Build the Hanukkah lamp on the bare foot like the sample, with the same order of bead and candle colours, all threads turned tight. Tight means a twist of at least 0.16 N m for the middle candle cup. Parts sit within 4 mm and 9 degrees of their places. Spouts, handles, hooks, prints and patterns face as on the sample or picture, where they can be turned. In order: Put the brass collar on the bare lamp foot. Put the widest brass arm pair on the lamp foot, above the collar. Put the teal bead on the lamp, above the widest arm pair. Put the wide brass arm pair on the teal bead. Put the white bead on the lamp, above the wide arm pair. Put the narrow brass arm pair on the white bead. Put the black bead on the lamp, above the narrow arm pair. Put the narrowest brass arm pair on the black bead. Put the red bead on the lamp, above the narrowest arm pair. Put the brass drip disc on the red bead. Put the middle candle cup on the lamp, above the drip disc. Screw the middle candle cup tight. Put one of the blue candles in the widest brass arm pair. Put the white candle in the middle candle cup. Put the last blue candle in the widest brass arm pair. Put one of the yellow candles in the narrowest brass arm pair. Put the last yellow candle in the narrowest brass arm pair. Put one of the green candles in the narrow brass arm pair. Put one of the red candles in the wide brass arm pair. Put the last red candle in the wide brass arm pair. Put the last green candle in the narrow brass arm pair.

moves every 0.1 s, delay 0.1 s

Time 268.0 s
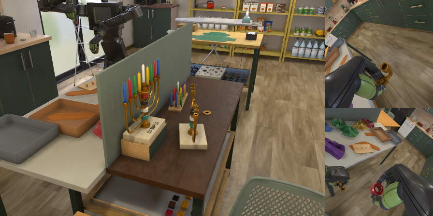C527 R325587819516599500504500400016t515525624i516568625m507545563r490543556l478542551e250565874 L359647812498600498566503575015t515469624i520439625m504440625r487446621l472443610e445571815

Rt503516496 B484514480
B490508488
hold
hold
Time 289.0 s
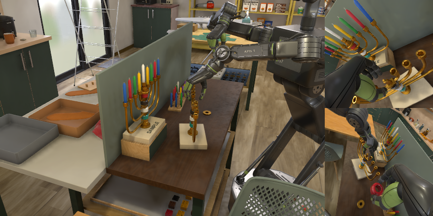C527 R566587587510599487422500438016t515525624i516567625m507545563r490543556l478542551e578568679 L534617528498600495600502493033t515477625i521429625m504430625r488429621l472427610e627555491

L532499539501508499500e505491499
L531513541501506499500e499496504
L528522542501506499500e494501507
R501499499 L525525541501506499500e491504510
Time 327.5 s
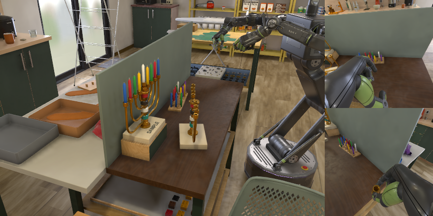C527 R596620739507587451401500486006t514532625i516561626m507545562r490543556l478542551e675584815 L610598635497587549600500506034t515487610i515419611m506457574r490460566l478461559e693577564

B511524496
B514529495
B517534494
B519538492
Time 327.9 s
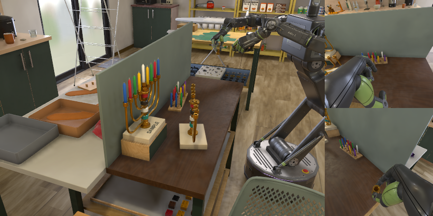C527 R593620728506587451401500487006t514532625i516561626m507545562r490543556l478542551e672584803 L605598625498587550600500505034t515487610i515419611m506457574r490460566l478461559e687577552

B522543492
B524547491
B526551491
B527554490
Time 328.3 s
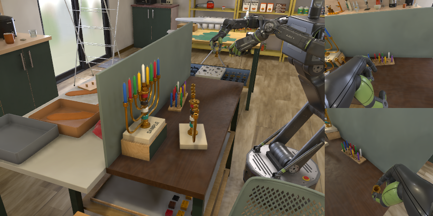C527 R587620712505587450401500490006t514532625i516561626m507545562r490543556l478542551e668584783 L596598608499587550600500502034t515487610i515419611m506457574r490460566l478461559e676577532

B529557489
B530560488
B531562488
B532564488
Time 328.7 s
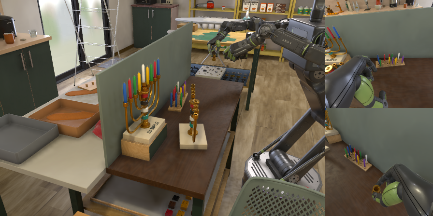C527 R580620692503587450400500493006t514532625i516561626m507545562r490543556l478542551e664584764 L586598588500587550600500500034t515487610i515419611m506457574r490460566l478461559e665577513

B533565488
B533565488
B533565488
B534566488
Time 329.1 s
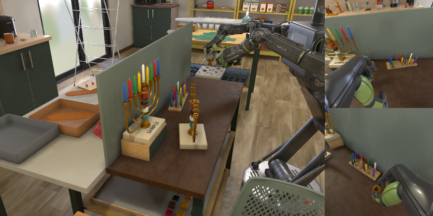C527 R570620668502587450400500496006t514532625i516561626m507545562r490543556l478542551e656584737 L572598564502587550600500496034t515487610i515419611m506457574r490460566l478461559e648577486

B533564488
B532563488
B530560489
B529559489
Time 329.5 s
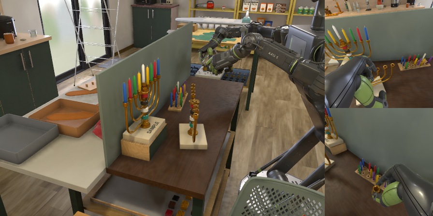C527 R558620644500587450400500500006t514532625i516561626m507545562r490543556l478542551e648584710 L557598540504587550600500492034t515487610i515419611m506457574r490460566l478461559e630577460

B528555490
B527553490
B525549491
B522544492
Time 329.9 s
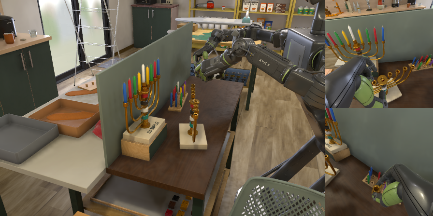C527 R548620624498587450400500503006t514532625i516561626m507545562r490543556l478542551e639584687 L544598519505587550599500489034t515487610i515419611m506457574r490460566l478461559e614577437

B519539493
B517535493
B515530494
B513525495
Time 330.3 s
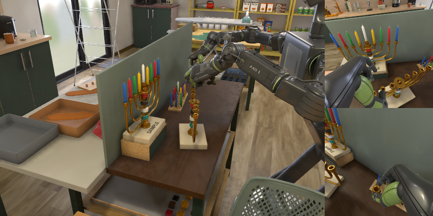C527 R540620609497587451400500505006t514532625i516561626m507545562r490543556l478542551e633584670 L534598505507587550599500487034t515487610i515419611m506457574r490460566l478461559e602577421

B510519497
B506513498
B503507499
hold
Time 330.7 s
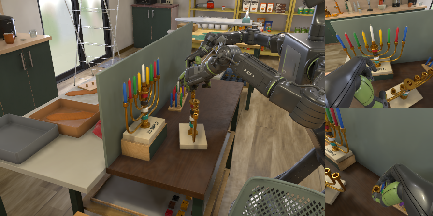C527 R536620601497587451400500506006t514532625i516561626m507545562r490543556l478542551e630584662 L528598497507587550599500486034t515487610i515419611m506457574r490460566l478461559e596577413

hold
hold
hold
hold
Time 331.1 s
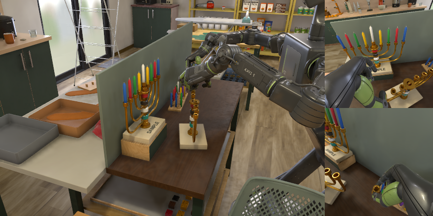C527 R536620602496587450400500507006t514532625i516561626m507545562r490543556l478542551e629584661 L528598498507587549599500486034t515487610i515419611m506457574r490460566l478461559e596577413

hold
hold
hold
hold
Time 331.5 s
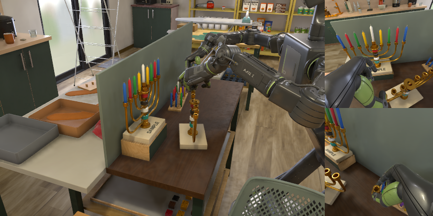C527 R536620602497587450400500507006t514532625i516561626m507545562r490543556l478542551e629584661 L528598498507587549599500486034t515487610i515419611m506457574r490460566l478461559e596577413

hold
Li500500501
Lt500503506i499495507
Lt503511512i499486513
Lt500518513i500483512
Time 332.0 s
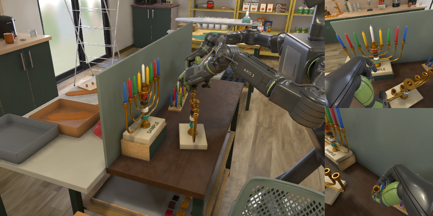C527 R536620602497587450400500507006t514532625i516561626m507545562r490543556l478542551e629584661 L528598498507587549599500486038t516489614i514415616m506457574r490460566l478461559e596577413

Lt497519507i501484505
Lt499514501i501490500
Lt500507499
hold
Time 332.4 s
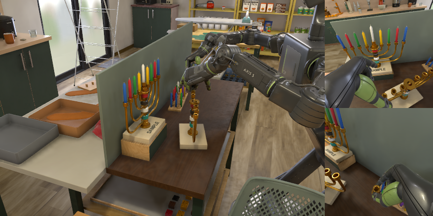C527 R536620602497587450400500507006t514532625i516561626m507545562r490543556l478542551e629584661 L528598498507587549599500486068t514510624i515396624m506457574r490460566l478461559e596577413

hold
hold
R501494488 L502504496t500491501i500509501
R500489475 L502510492t500488501i500512501
R499482463 L503517488t500485501i500511500
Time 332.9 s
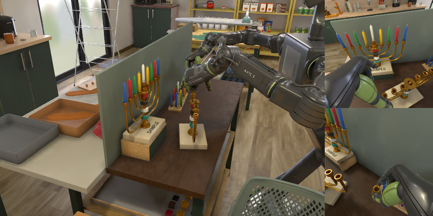C527 R536618597497587450400500507006t514532625i516561626m507545562r490543556l478542551e627585661 L528600496507587549599500486058t515504624i515405627m506457574r490460566l478461559e597578412

R499476455 L503523485t500487500i500506499
R499474452500500500500 L503527483t500487500i500508499
R499477450500500499500 L503528483t500488500i500511500
R499483450 L503527487t500495500i500511500
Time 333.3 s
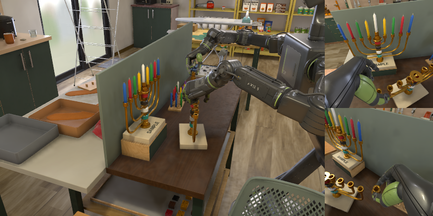C527 R535609577497587450400501507006t514532625i516561626m507545562r490543556l478542551e612584654 L529611490507587549599500486036t515488624i515417625m506457574r490460566l478461559e603582408

R498489448e461496475 L503525492t500497500i500505500
R498496447499500500500e461497470 L502519497500499500500t500498500i500504500
R498502447e464500469 L501513500t500497500i500502500
R498506449 L501506500t500501500
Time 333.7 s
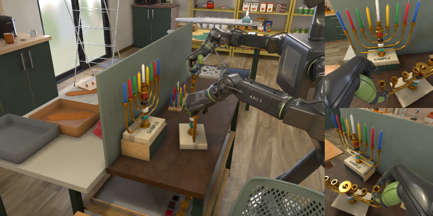C527 R534607554498586450400501506006t514532625i516561626m507545562r490543556l478542551e596583642 L530620488507587550599500486029t515484624i515424626m506457574r490460566l478461559e605584407

R498508451 Lt500495499i500506499m500500499r500500499l501500499
R499508461 Lt499500500i500501500m500500501r500500501l501500500
R500505473 Lt500499500i500499500m500500501r500500501
R500503488 Ll500500501
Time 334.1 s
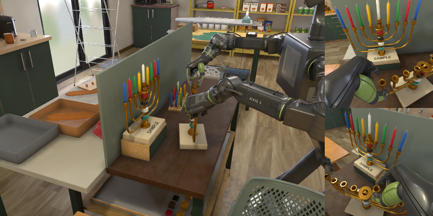C527 R532610537498586450400501506006t514532625i516561626m507545562r490543556l478542551e587585632 L529621487507587550599500486026t515483624i515426625m506457574r490460566l479461559e605584407

R501501497
hold
hold
hold
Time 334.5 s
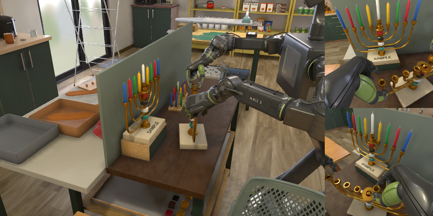C527 R532611535498586450400501506006t514532625i516561626m507545562r490543556l478542551e585585629 L530621487507587550599500486027t515483624i515424625m506457574r490460566l479461560e605584407

L501499501
R502499502
R502499503500500499500
hold
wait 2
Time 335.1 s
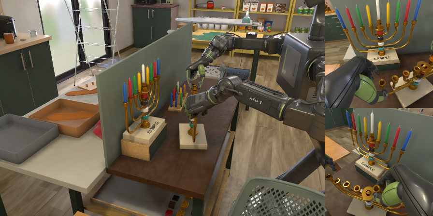C527 R532611535499586450400502506006t514532625i516561626m507545562r490543556l478542551e585585629 L530621488507587550599500486027t515483624i515424625m506457574r490460566l479461560e605584407

R500499491499500500500
R499500483498500500500
R499503485498500500500
R500506492
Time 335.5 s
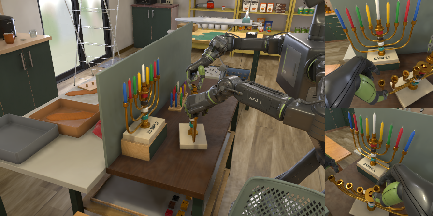C527 R532611531499586448400503506006t514532625i516561626m507545562r490543556l478542551e583586625 L530621488507587550599500486027t515483624i515424625m506457574r490460566l479461560e605584407

R501506497
R501505500499500501500
R502506501
R502506501
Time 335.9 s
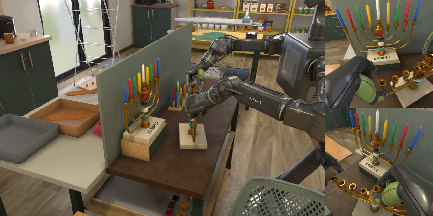C527 R531614529499585447400502506006t514532625i516561626m507545562r490543556l478542551e583588625 L530621488507587550599500486027t515483624i515424625m506457574r490460566l479461560e605584407

R501503501
hold
hold
Rt501508498i501492498 L501504501t500488500i500512500
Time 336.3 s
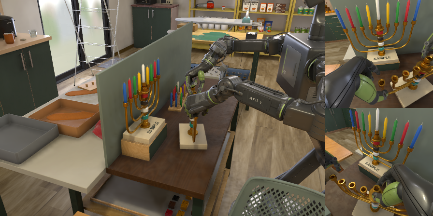C527 R532616529498585447400502506006t515532625i516561625m507545562r490543556l478542551e583589625 L530621488507587550599500486027t515483624i515424625m506457574r490460566l479461560e605584407

Rt499500500i500499500 L500507501
Rt500498500i500502500 L500505501t500488500i501513500
R501500501501500500500t500496500i500504500 Lt500490500
R501497500505500500500t501491499i500510499m500500502r500499502l500499501 Lt500496500i501506500
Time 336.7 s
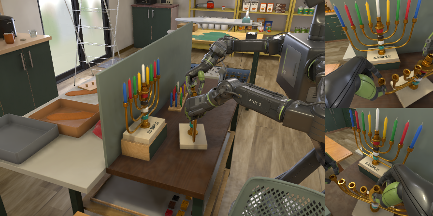C527 R532616529499585447400502506009t514529625i516563626m507545562r490543556l478542551e583589625 L529623488507587550599500486008t515470624i516438626m506457574r490460566l479461560e605585407

R501494499509500500500t500491499i499510499m500499507r500498506l501497503 Lt500500499i500504499
R501491498513500500500t500494500i499506500m500498508r500499505l500499504 Lt501496498i501509497m500500498r500500498l500500498
R501490498517500500500t500498500m500499507r500499503l500499503 Lt501489496i502512495m500500497r500500497
R501489497518499500500m499500505r500500502l501499505 Lt501487496i502511496m500500497r500500497l501500497
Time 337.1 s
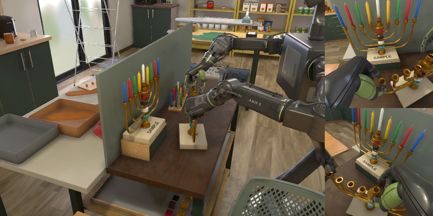C527 R531614529499593464400501507022t514521624i515573625m507543571r490541561l478540555e578581618 L529623488507587549599500486007t515470624i516440625m506457573r490460565l479461558e605585407

R501489498518500500500r500500502 Lt501486496i502511496m500500497r500500497
R501489498518500500500m500500502r500500502l501500504 Lm500500497r500500497l501499497
R502490498518500499500r500500502l500500502 Lt501487497m500500497r500500497
R501491498515500500500r500500502 Lm500500497r500500497l500500498
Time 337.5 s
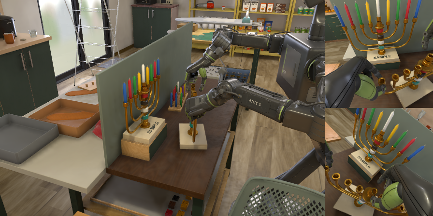C527 R532610528500600490400501507022t515521624i515573626m506543574r490541564l479539559e575571606 L529623488507587550599500487006t516469624i516440625m506456569r490460561l479460555e605585407

R501494499510500500500r500500502 Li501512496m500500497r500500497l500500498
R501496501505500500500
R502498502 Lm500500497r500499498l500499498
hold
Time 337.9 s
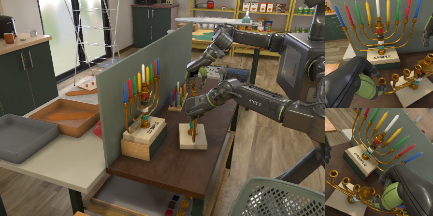C527 R531608528500600500400500507022t515521624i515573626m507543574r490541565l479539560e574568602 L529623488507587550599500486006t516469624i516440625m507456566r491460558l479460553e605585407

hold
Lt501488496m500499498r499499499l500499499
hold
hold
L501498502r500498499
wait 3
Ri500501500m500500501
Rt500493501i501510501m499499510r500500504l501500501
